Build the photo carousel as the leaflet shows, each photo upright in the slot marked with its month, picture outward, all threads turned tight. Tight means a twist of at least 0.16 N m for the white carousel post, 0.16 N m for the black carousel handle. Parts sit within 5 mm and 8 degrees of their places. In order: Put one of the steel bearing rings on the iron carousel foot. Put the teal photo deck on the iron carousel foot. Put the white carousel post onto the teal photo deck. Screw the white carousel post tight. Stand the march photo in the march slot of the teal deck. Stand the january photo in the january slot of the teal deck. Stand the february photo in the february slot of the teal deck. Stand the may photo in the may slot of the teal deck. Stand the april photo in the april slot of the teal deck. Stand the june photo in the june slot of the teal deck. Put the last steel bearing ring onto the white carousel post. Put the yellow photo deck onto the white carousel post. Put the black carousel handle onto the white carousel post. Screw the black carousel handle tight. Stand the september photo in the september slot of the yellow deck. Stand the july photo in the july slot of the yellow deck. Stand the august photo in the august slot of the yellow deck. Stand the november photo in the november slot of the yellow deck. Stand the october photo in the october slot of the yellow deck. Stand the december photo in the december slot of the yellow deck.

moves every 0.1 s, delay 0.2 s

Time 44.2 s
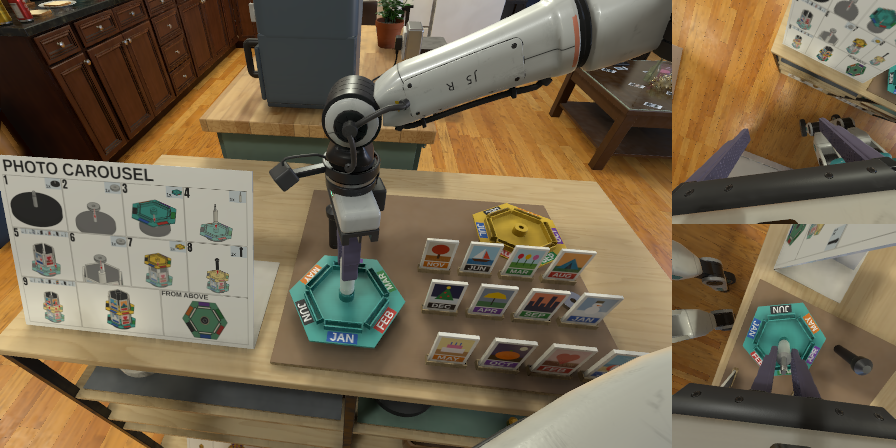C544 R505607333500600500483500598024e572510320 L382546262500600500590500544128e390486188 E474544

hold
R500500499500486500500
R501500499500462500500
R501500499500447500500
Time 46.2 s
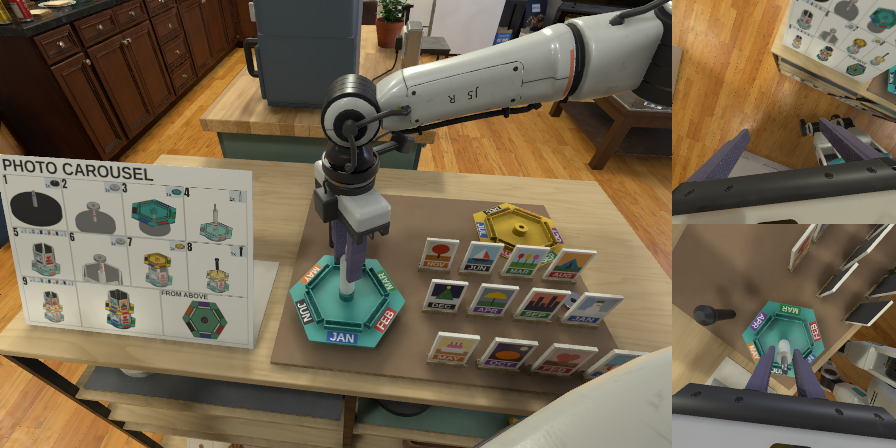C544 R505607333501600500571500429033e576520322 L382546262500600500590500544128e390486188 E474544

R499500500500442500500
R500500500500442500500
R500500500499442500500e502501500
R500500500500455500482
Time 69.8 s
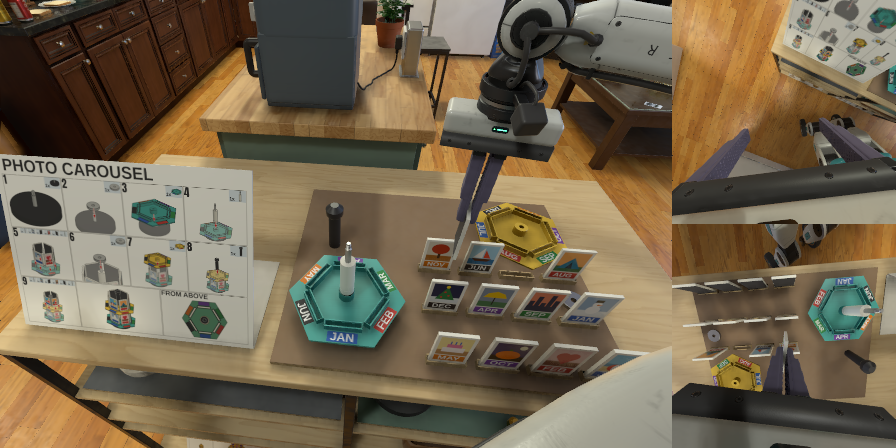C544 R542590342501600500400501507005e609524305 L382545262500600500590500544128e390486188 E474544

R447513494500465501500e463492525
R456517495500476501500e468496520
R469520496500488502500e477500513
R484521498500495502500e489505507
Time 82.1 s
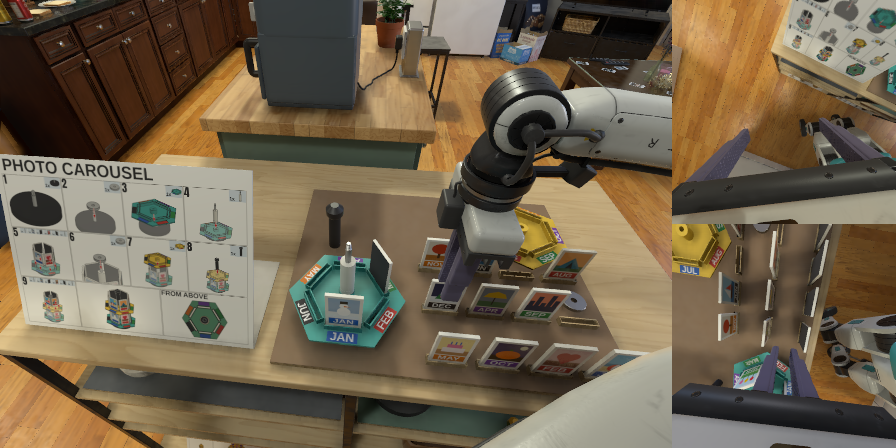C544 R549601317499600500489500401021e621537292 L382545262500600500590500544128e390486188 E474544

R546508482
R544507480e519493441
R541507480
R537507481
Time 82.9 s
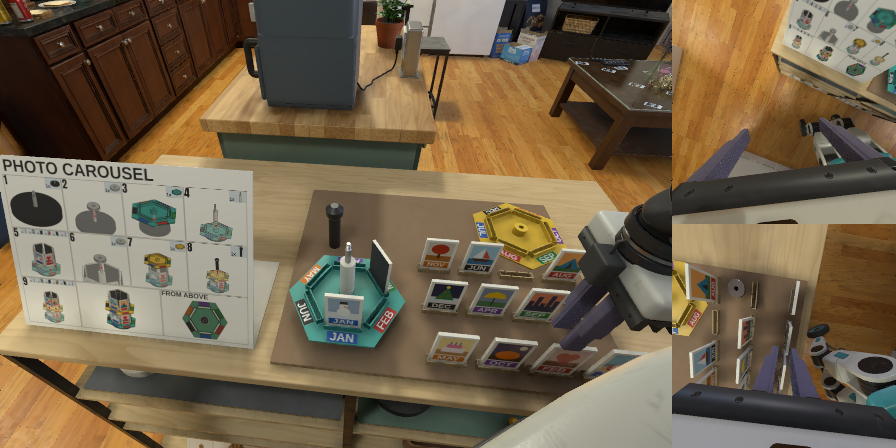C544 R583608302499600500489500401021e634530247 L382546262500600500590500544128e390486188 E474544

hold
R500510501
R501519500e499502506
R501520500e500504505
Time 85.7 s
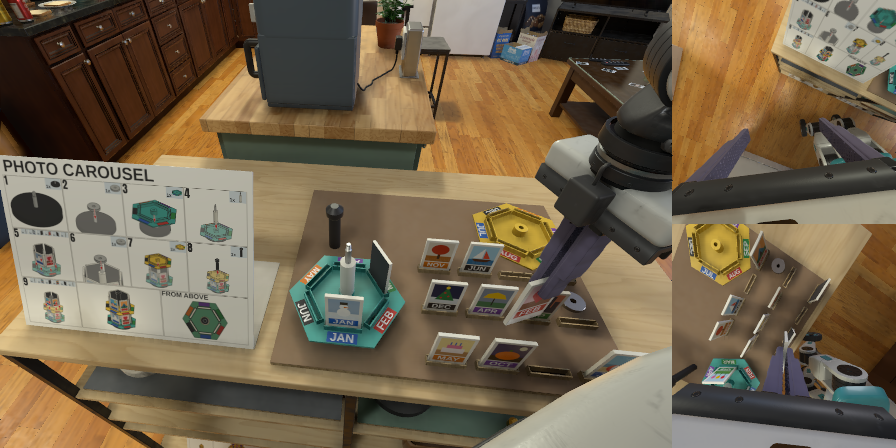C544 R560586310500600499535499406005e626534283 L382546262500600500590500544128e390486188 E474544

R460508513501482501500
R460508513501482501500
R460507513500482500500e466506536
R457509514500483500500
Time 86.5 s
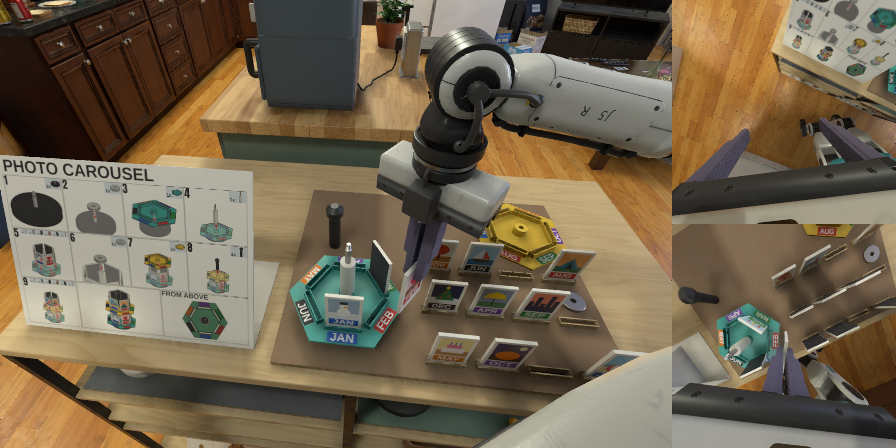C544 R522595322500600500579500438005e595542316 L382546262500600500590500544128e390486188 E474544

R496520502
R501512500
hold
R500500500
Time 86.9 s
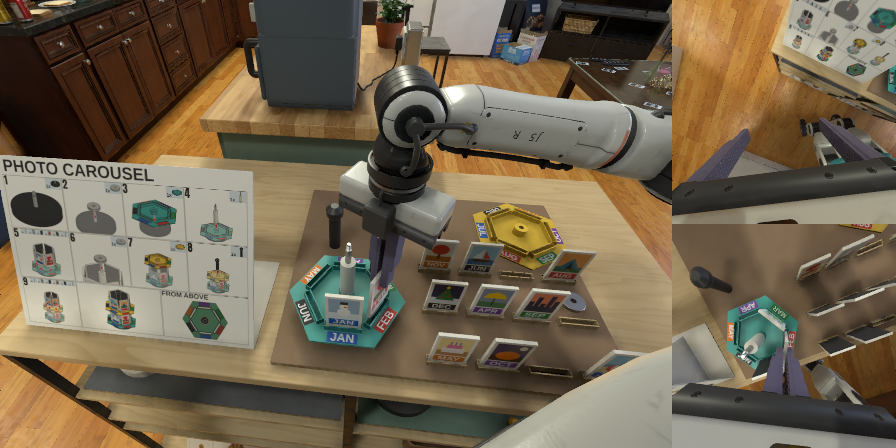C544 R517603323500600500580500440005e592545317 L382546262500600500590500544128e390486188 E474544

hold
hold
R500503500
R500506500499499499500
R500507500
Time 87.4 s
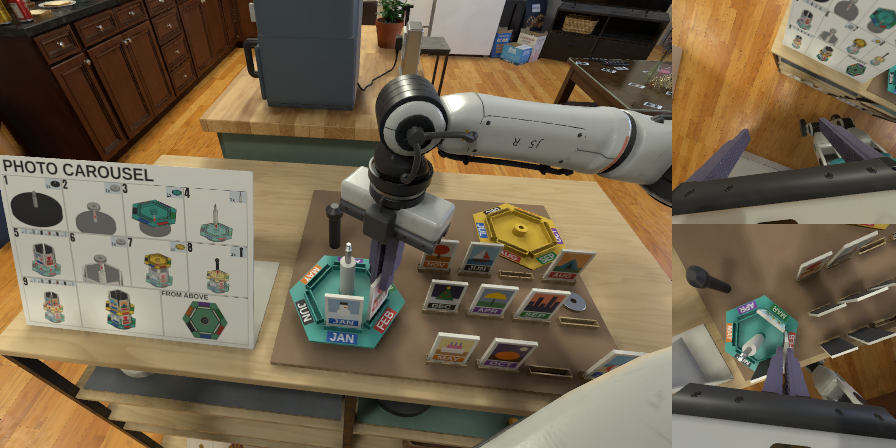C544 R517603323499600500580501440005e592546317 L382546262500600500590500544128e390486188 E474544

R500507500500500500500
R500508500
R501508500
R500506500
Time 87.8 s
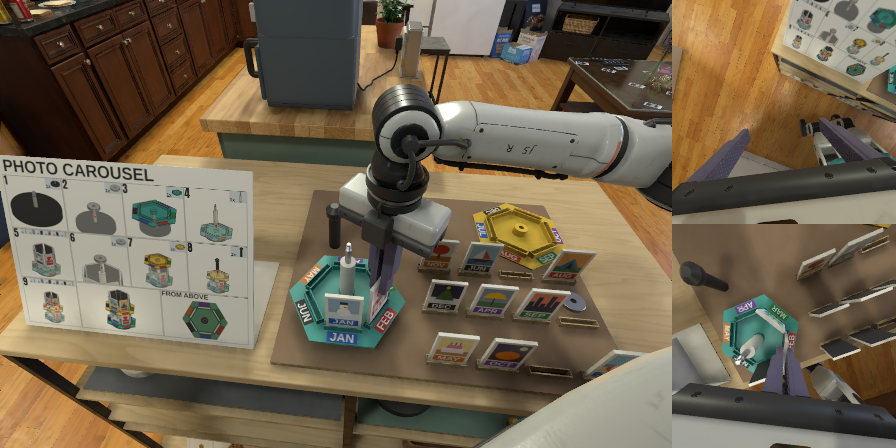C544 R517607323500600500581500441005e592547317 L382546262500600500590500544128e390486188 E474544

hold
R500500500
hold
R500500500500500500513
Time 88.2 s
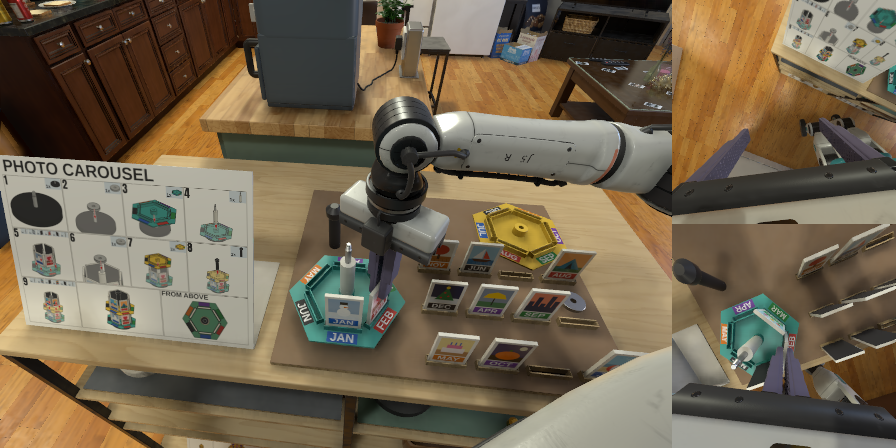C544 R517609323500600500581500441005e592548317 L382546262500600500590500544128e390486188 E474544

hold
hold
hold
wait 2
R500498500
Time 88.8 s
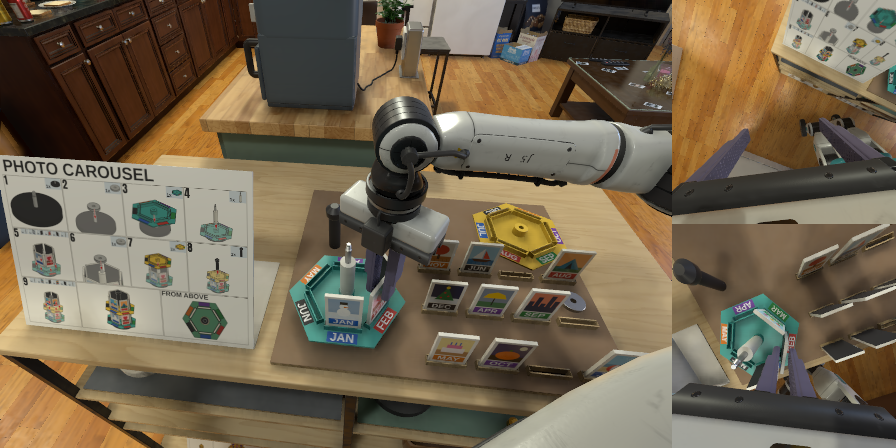C544 R517609323500600500581500441018e592548317 L382546262500600500590500544128e390486188 E474544

R500488500
R501477500500501500500
R504468497500504500500
R509467494500509500503
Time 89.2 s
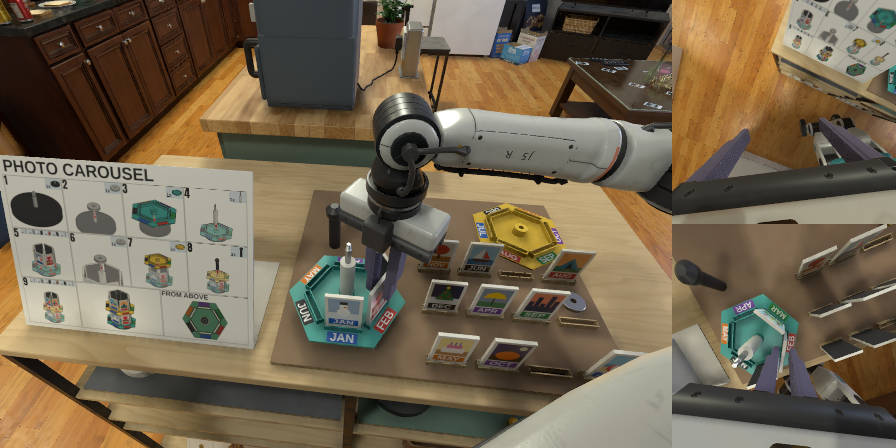C544 R517605323500600500580500441018e592546318 L382546262500600500590500544128e390486188 E474544

R517480489500520500500
R524496483500530500504
R528510480499538500500
R529519479499543500500
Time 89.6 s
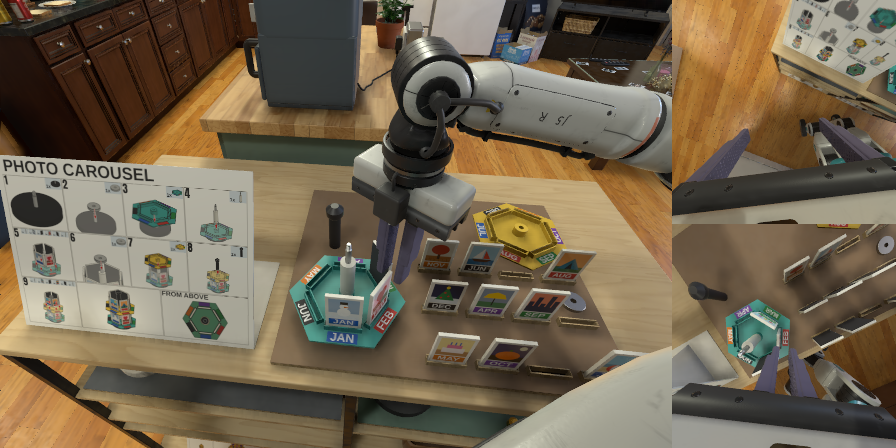C544 R525595319500600501560501420022e599542314 L382546262500600500590500544128e390486188 E474544

R529523480500543499500
R528523481500538499500
R523519484499526500500
R518514488499513500500
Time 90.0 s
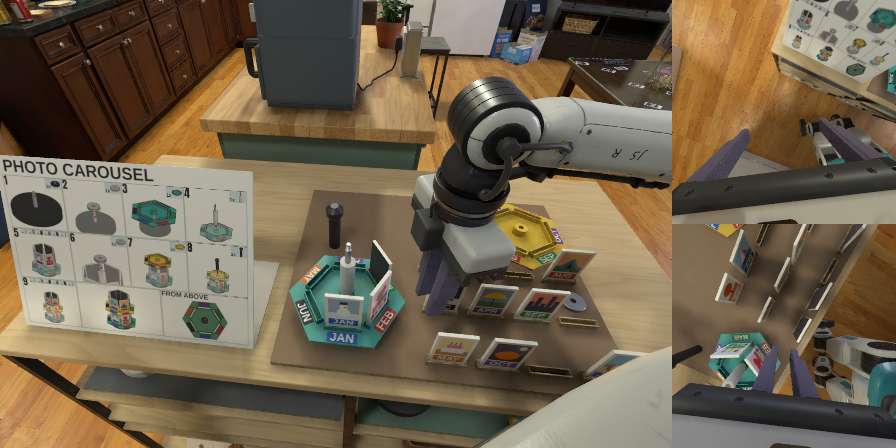C544 R537604310500600501501501400022e612542303 L382546262500600500590500544128e390486188 E474544

R510508493500505500500
hold
hold
hold
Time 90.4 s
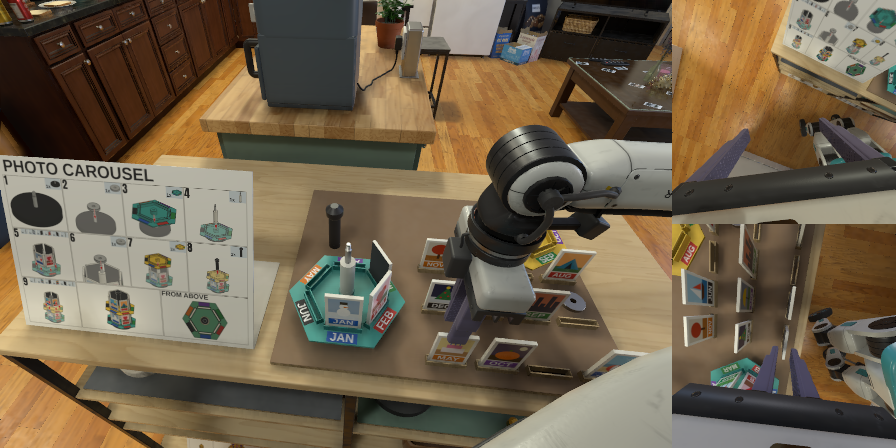C544 R542608306500600500488500401022e617541297 L382546262500600500590500544128e390486188 E474544

R500510501
R500519501
R500520500
R500517500500500500478
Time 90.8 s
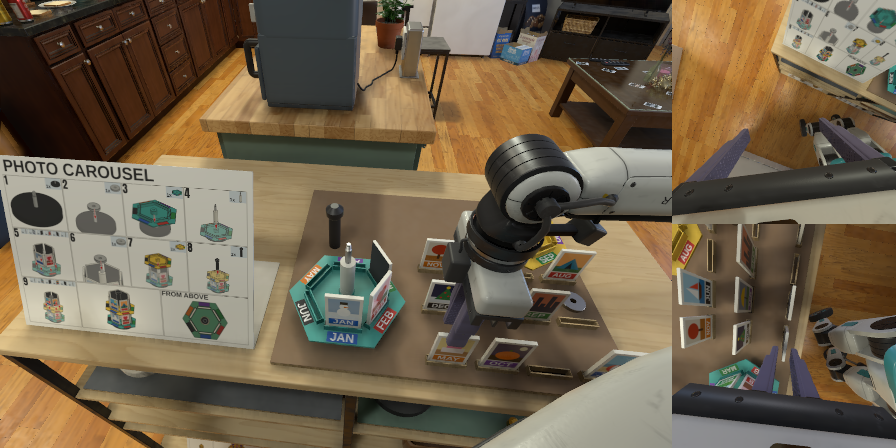C544 R542613306500600500489500401022e617542298 L382546262500600500590500544128e390486188 E474544

R500510500
hold
hold
hold
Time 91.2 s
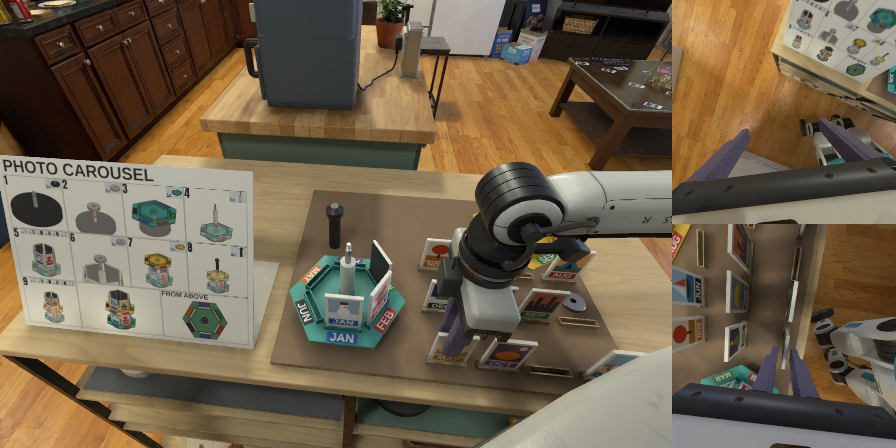C544 R542617306500600500489500401006e616543298 L382546262500600500590500544128e390486188 E474544

hold
R500499500
R500494500
R500488500
R500480500
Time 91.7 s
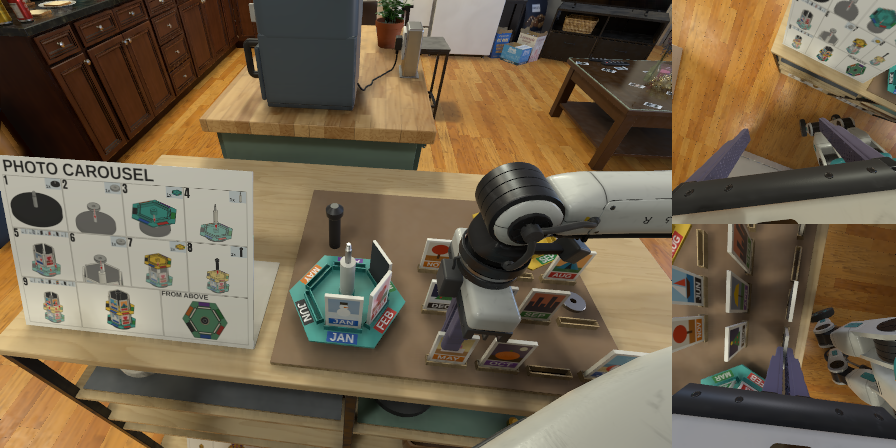C544 R542616306500600500489500401005e617543298 L382546262500600500590500544128e390486188 E474544

R499472501
R497461502500503500500
R494451504500508500500e491489512
R489448509499518500500
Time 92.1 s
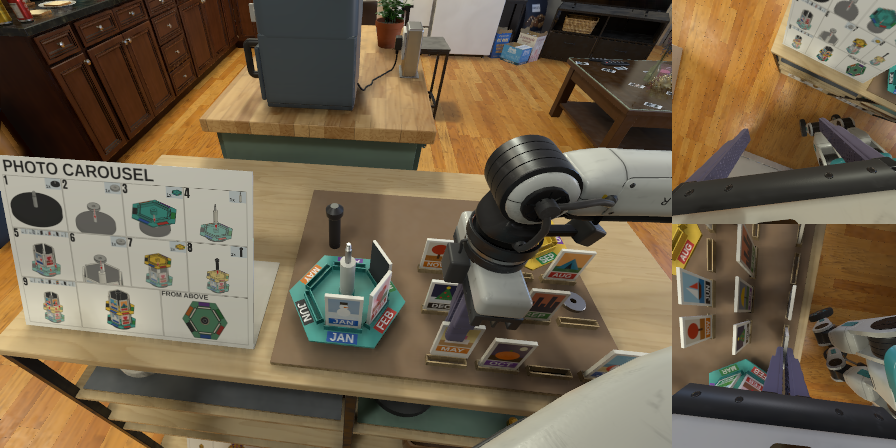C544 R541603307500600501487500401005e616541298 L382546262500600500590500544128e390486188 E474544

R483448514499528500500
R476453518500536499500
R470459522500541499500e462483531
R465466526500543500500e463469524
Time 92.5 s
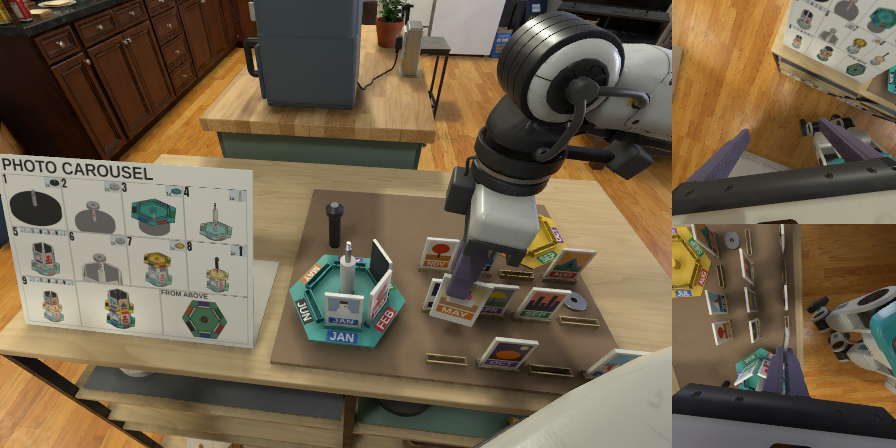C544 R536582311499600500456500410005e606535309 L382545262500600500590500544128e390486188 E474544

R462472529500544500500e464463518
R459480532501544500500e462470516
R457488534501543500500e461474513
R457499534501543501500e461482511
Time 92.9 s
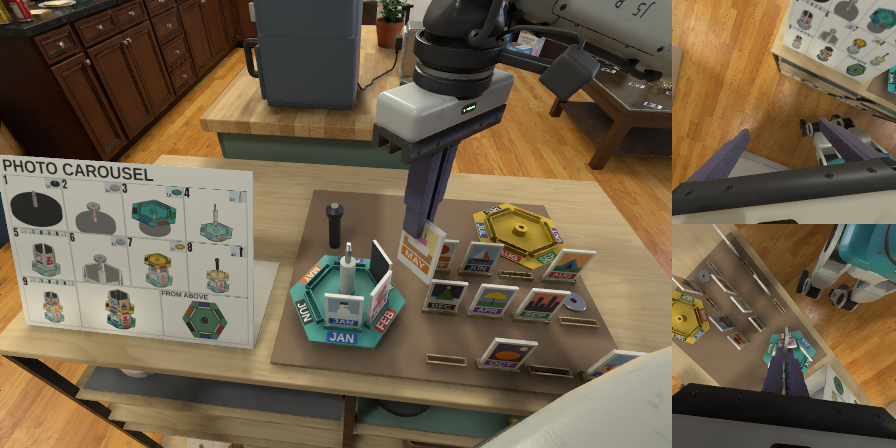C544 R518568325501600499407501464005e589522318 L382546262500600500590500544128e390486188 E474544

R459510532502543501500e462492510
R464526528502541500500e468502509
R471540523501538500500
R479549517501530501500
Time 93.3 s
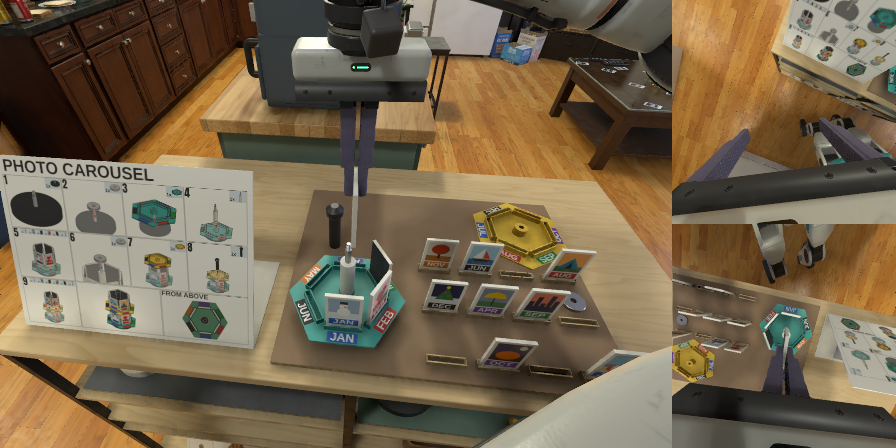C544 R502569337501600499402501520005e572517323 L382546262500600500590500544128e390486188 E474544

R487553511501521501500
R493549506501512501500
R497542503501505501500
R498532501
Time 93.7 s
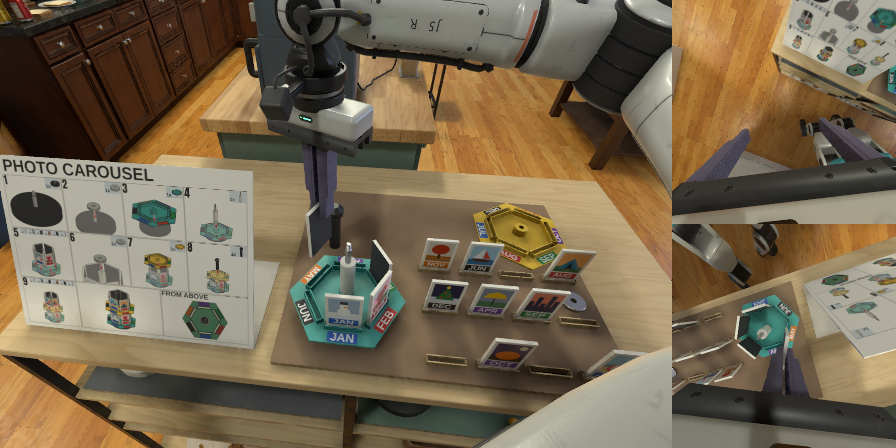C544 R494590344501600500418501558005e566526325 L382546262500600500590500544128e390486188 E474544

R499523500500500500500
R500512500
hold
hold
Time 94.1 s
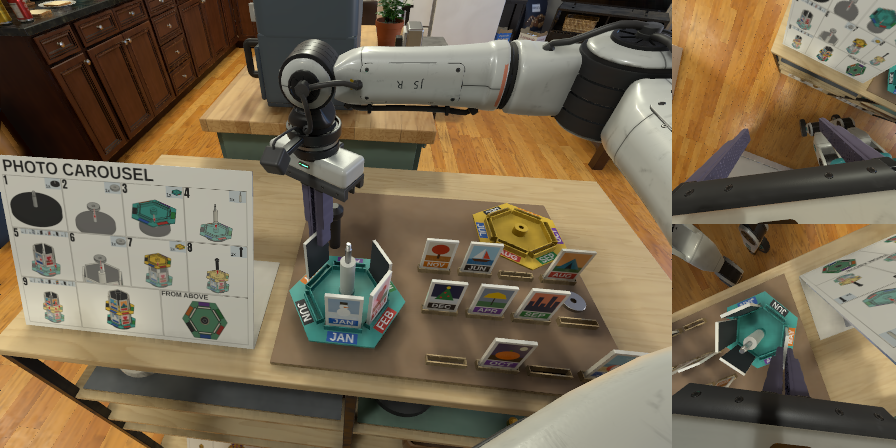C544 R493603344500600500420500560005e566531326 L382546262500600500590500544128e390486188 E474544

hold
R501503499
R501506499
R501507499
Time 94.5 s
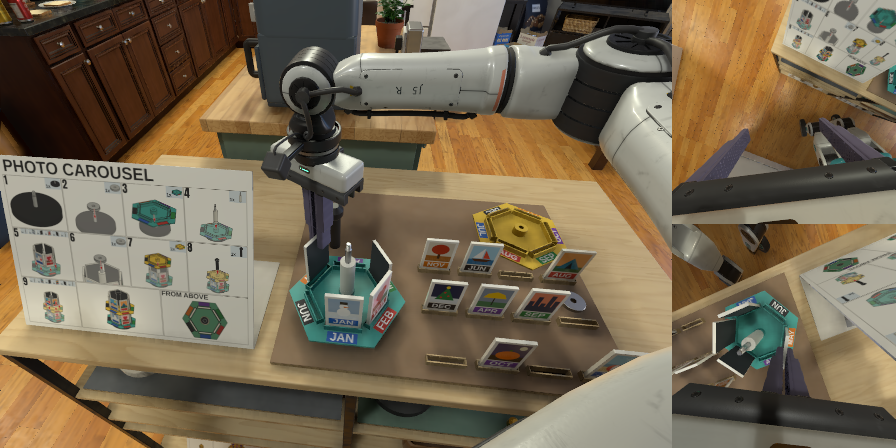C544 R493604344500600500420500560005e566531326 L382546262500600500590500544128e390486188 E474544

R500507500
R500508500
R500509500
R500506500
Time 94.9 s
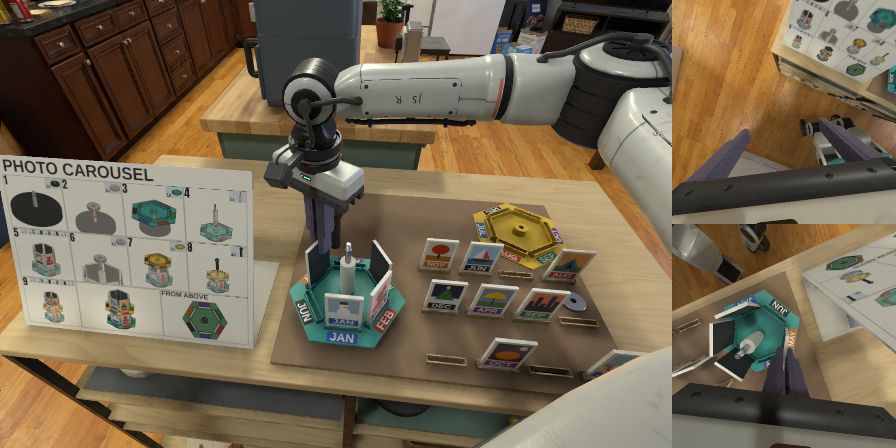C544 R494607344500600500420500560005e566533326 L382546262500600500590500544128e390486188 E474544

hold
hold
R500500500499500500513
hold
hold
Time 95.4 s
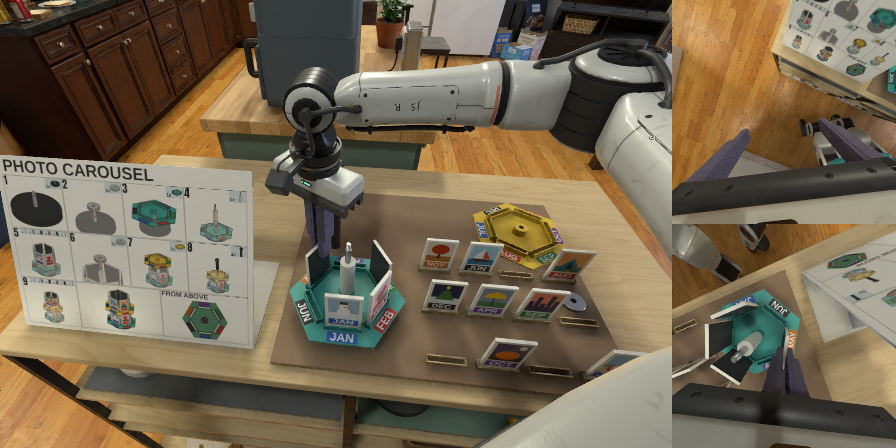C544 R494609344500600500420500560005e566533326 L382546262500600500590500544128e390486188 E474544

R500499499
hold
hold
R500498500
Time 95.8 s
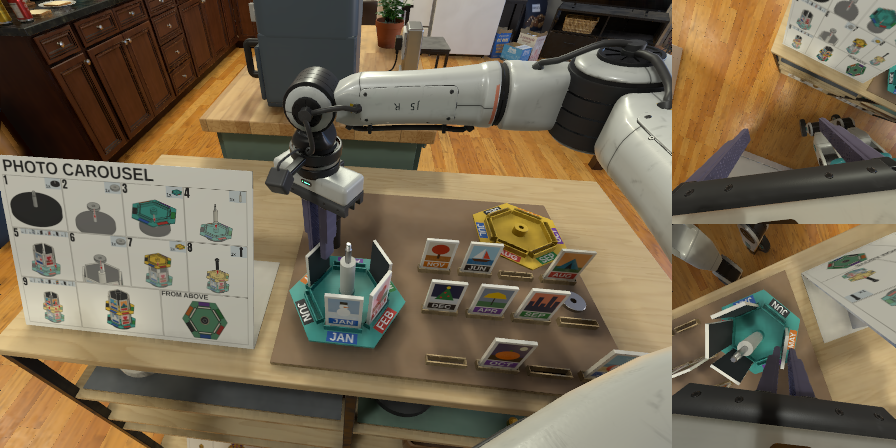C544 R494608344500600499420501560018e566533326 L382546262500600500590500544128e390486188 E474544

R500489500
R501477500
R504465499
R510458498500502500500
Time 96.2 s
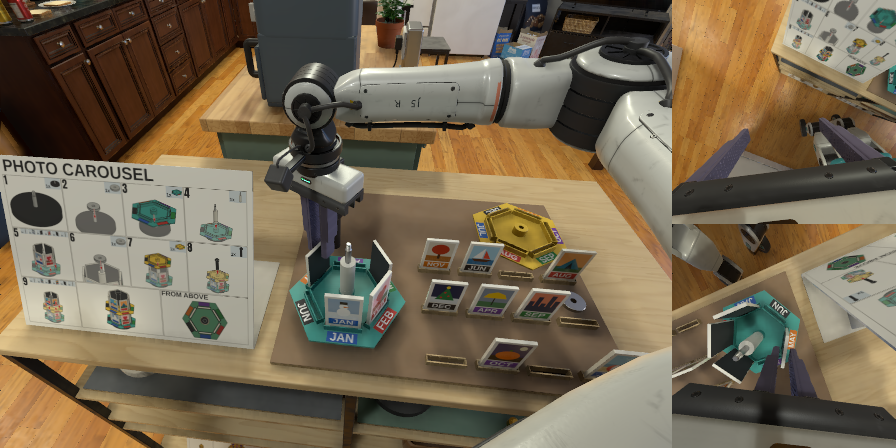C544 R494603344500600499420501560018e566531326 L382546262500600500590500544128e390486188 E474544

R522463495500507500500
R535474492500512500503
R547489490500518500500
R554502488500524500500
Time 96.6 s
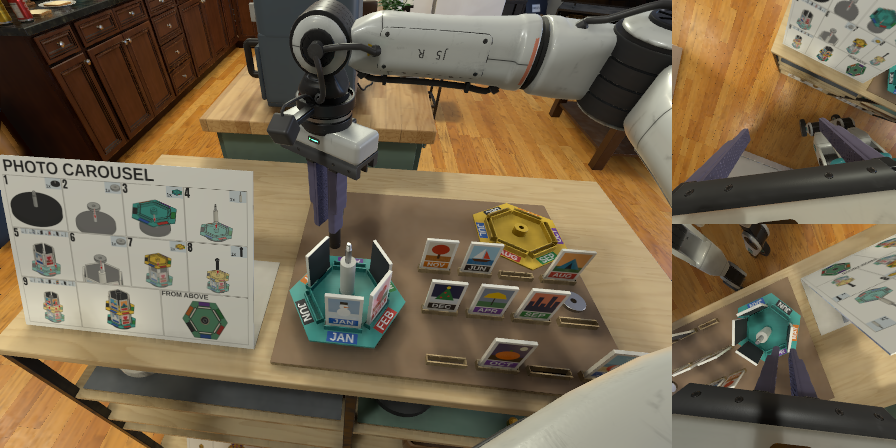C544 R501589342500600500424500565018e576525323 L382546262500600500590500544128e390486188 E474544

R556511487499527499500
R555517487499528499504
R555521487499528499500
R554522488499528499500
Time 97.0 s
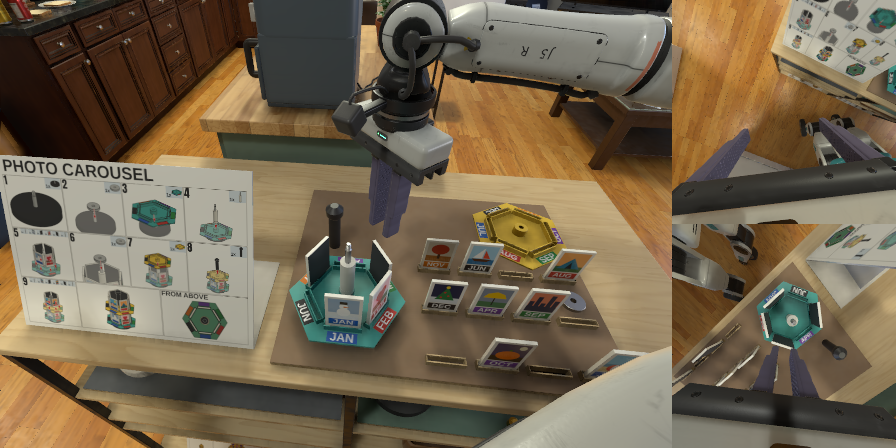C544 R524590337499600501453499588022e599529313 L382546262500600500590500544128e390486188 E474544

R553523488499527500500
R552523488500525500500
R548520489500519499500
R541517491499512499500
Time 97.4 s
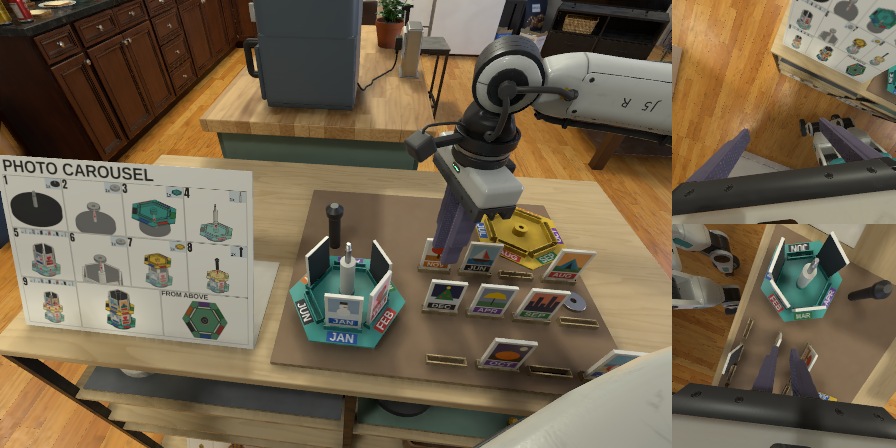C544 R551601331499600500498499600022e618535296 L382546262500600500590500544128e390486188 E474544

R532513493499507499500
R524510494
R513506496
R504501499500500500500
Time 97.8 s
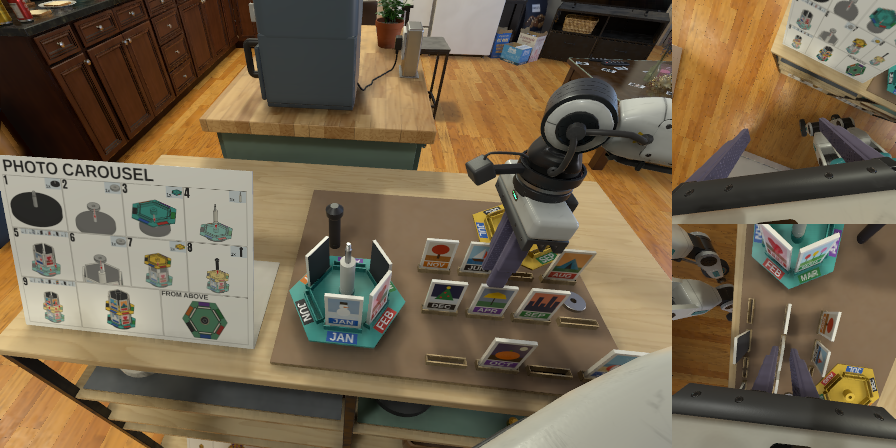C544 R565607328500600500511500599022e626537283 L382546262500600500590500544128e390486188 E474544

hold
hold
R499510501
R500519501
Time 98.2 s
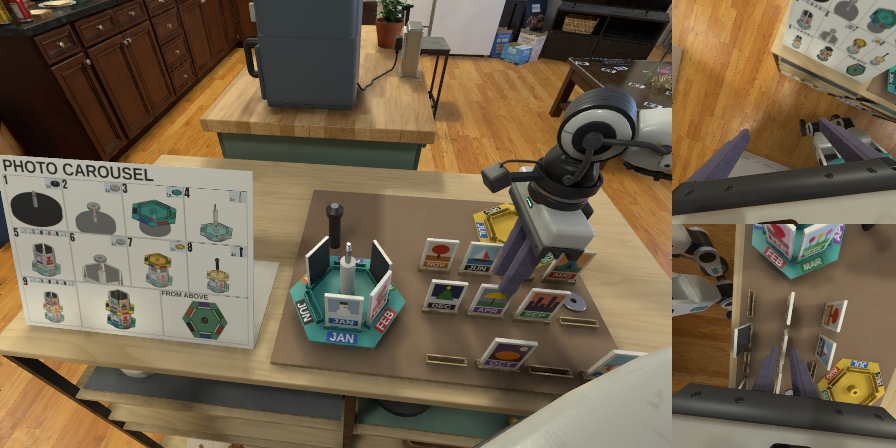C544 R567608327500600500511500599022e627537282 L382546262500600500590500544128e390486188 E474544

R500520500
R500517500500500500478
R500510500
hold
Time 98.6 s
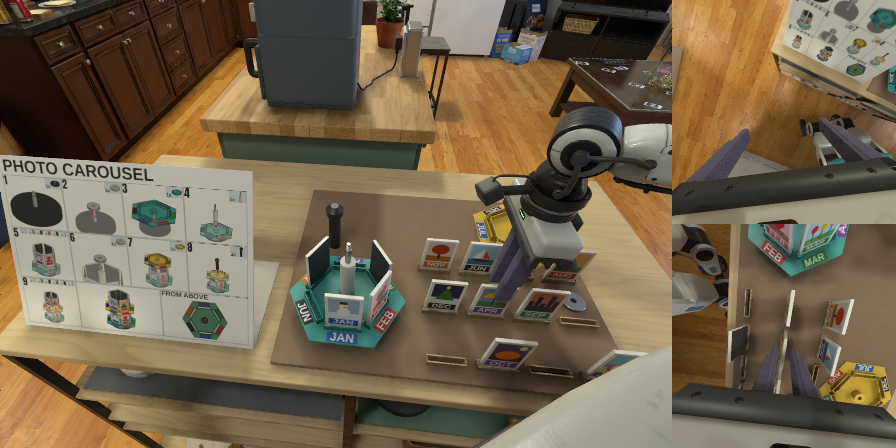C544 R567615327500600500511500599022e626537283 L382546262500600500590500544128e390486188 E474544

hold
hold
hold
hold
hold
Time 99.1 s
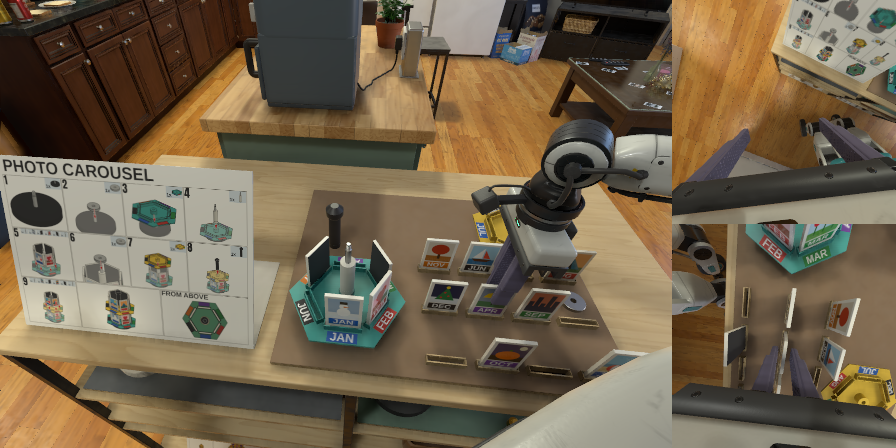C544 R567617327500600500511500599022e626537283 L382546262500600500590500544128e390486188 E474544

hold
hold
R500499500
R500495500
R500488500
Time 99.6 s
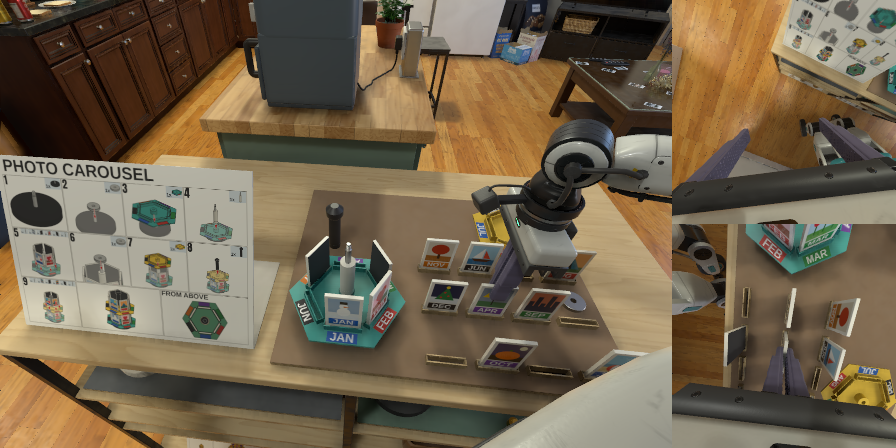C544 R567617327500600500511500599005e626537283 L382546262500600500590500544128e390486188 E474544

R500479500
R500469500
R499457500
R497448501
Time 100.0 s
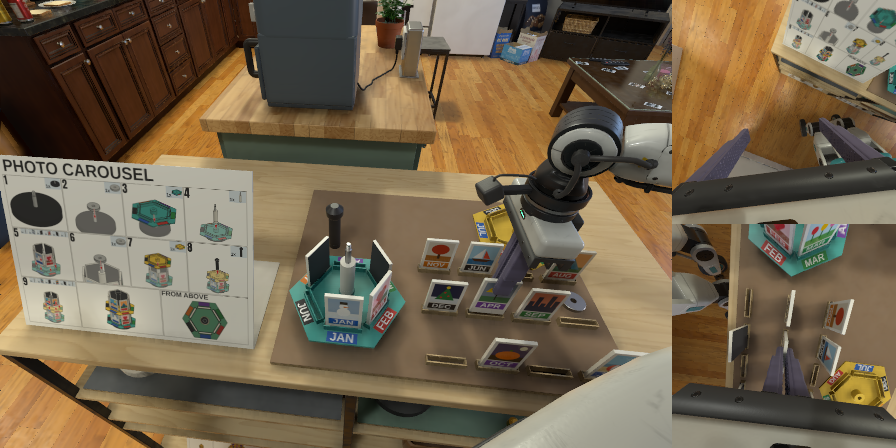C544 R567607327500600500511500599005e627537282 L382546262500600500590500544128e390486188 E474544

R488446504500495500500
R479450508500488499500
R474462509499474499500
R472474510499461500500e478487530
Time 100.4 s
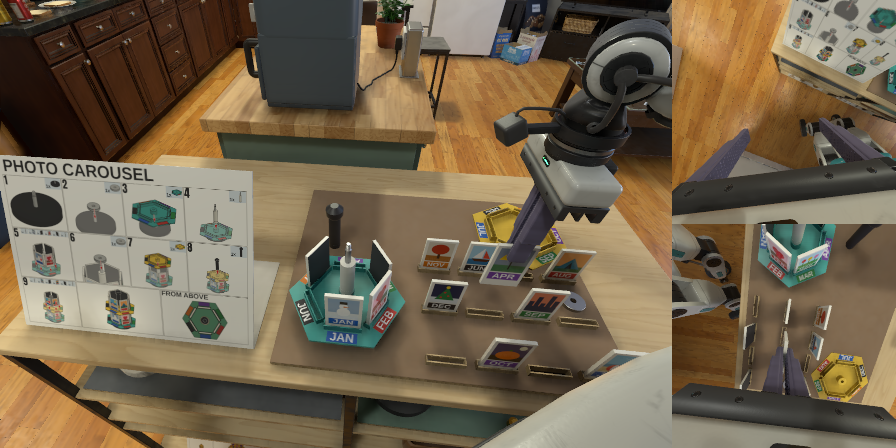C544 R562584329500600501502499600005e623535289 L382546262500600500590500544128e390486188 E474544

R473483510500455500500e480487525
R476488508500455500500e483490520
R478491508500455500500e484491517
R478492508500455501500
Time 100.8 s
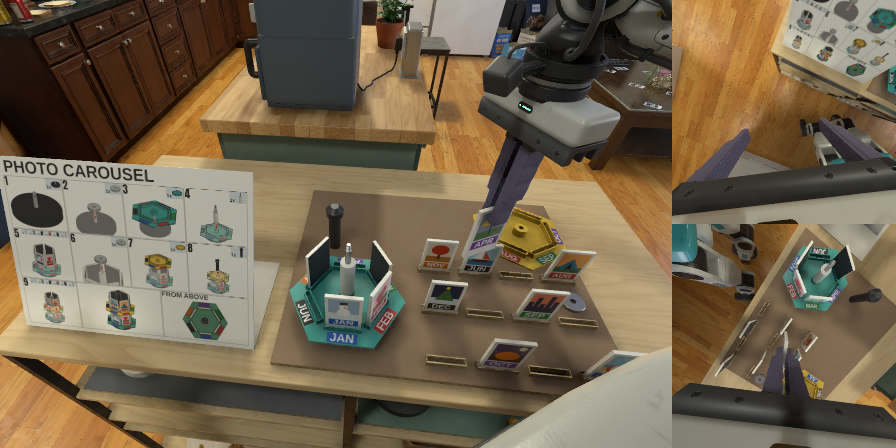C544 R551575333501600499442501581005e614529300 L382546262500600500590500544128e390486188 E474544

R477492508500455501500
R477492508501455500500
R478492508501455500500
R478492508500455501500
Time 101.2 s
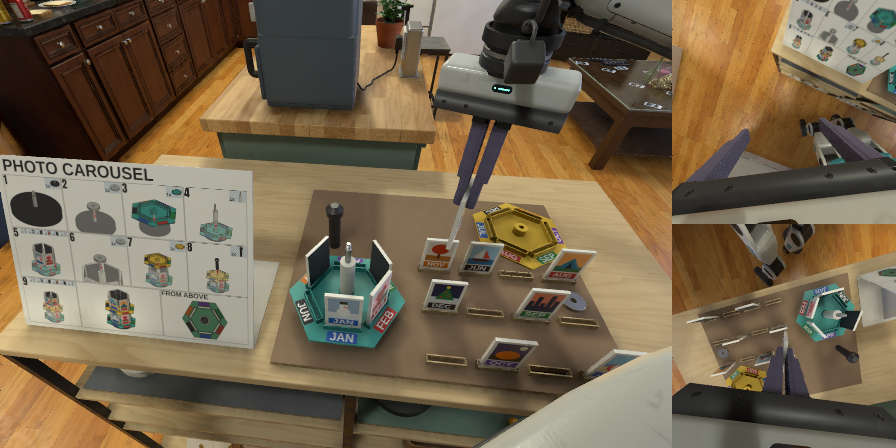C544 R542572336500600499406501533005e606526308 L382545262500600500590500544128e390486188 E474544

R478492508500455501500
R478492508500455500500
R478492508500455500500e480492511
R477492507500455501500e480489509
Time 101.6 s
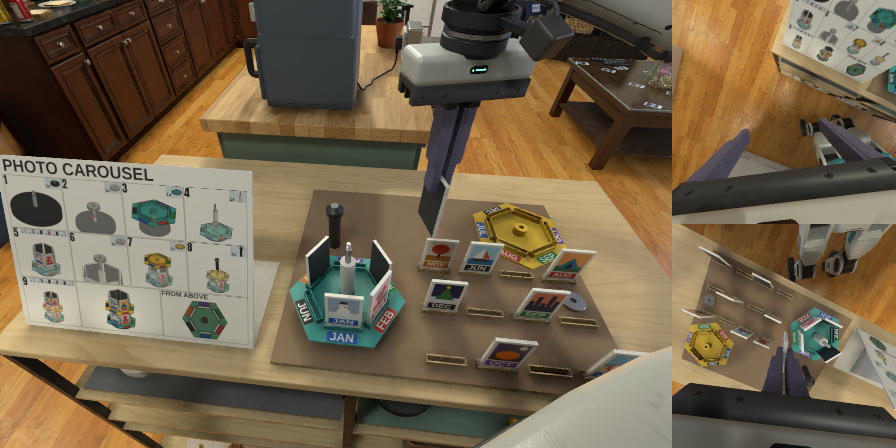C544 R532568340500600500406500465005e597524314 L382546262500600500590500544128e390486188 E474544

R476492508500455501500e479487508
R475493509500456500500e477491509
R470499511500461500500e472495511
R466509512500468501500
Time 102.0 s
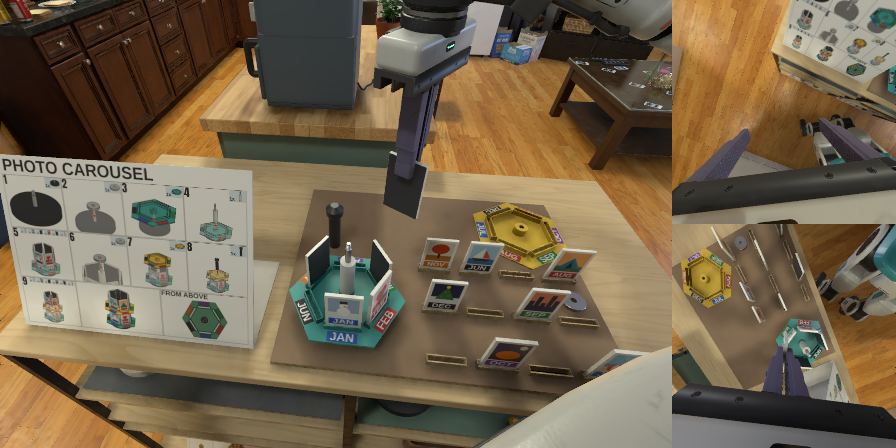C544 R522565343500600499450500413005e587520319 L382545262500600500590500544128e390486188 E474544

R471525510501480501500
R479540507
R489551504
R496555502500500500500
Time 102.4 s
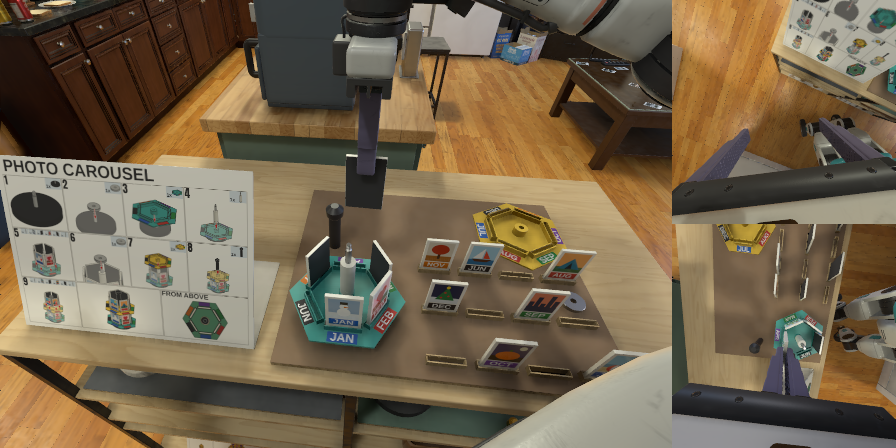C544 R508575348501600499488500401005e576523323 L382546262500600500590500544128e390486188 E474544

R500550501
R501542500
R500532499
R500522499
